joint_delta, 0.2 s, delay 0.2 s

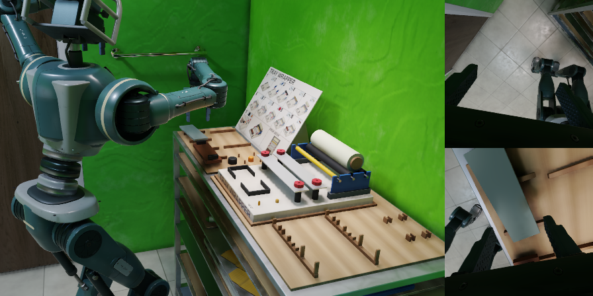R joints 90 4 -83 62 -93 96 2, 540 6 95, 0 0 -100, 82 -58 0, 67. L joints 2 134 10 95 135 -96 10, 356 412 328, 0 0 -100, 0 -100 0, 110. Torso joints 359. Base. Camera -660 -1153 640, 70 60 -37, 66 -75 3

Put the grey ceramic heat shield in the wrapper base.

R503440494429498494383500 B500500500
